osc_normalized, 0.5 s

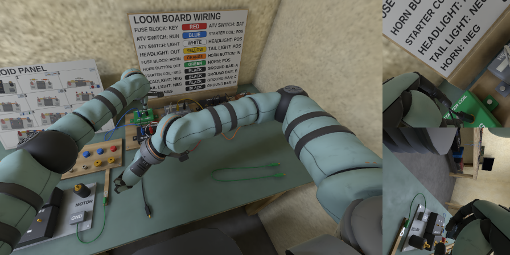R 342 92 145, 46 54 -70, -76 65 0, 12, tips 14 22 91, 14 57 92, 6 36 62. L 680 20 94, 0 5 -100, -100 -1 0, 13, tips 13 -22 105, 12 -57 105, 5 -37 62. Base. Head -16 43. Camera 120 -23 546, 64 -20 -74, -27 -96 2

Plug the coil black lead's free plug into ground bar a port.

[0.000, 0.000, 0.000, 0.000, 0.000, 0.000, 0.70, 0.000, 0.000, 0.000, 0.000, 0.000, 0.000, 0.000, 0.000, 0.000, -0.155, 0.026, 0.387, 0.000, 0.000, 0.000, 0.69, 0.000, 0.000, 0.000, 0.000, 0.000, 0.000, 0.000, 0.000, 0.000, 0.000, 0.000, 0.000, 0.000, 0.000]
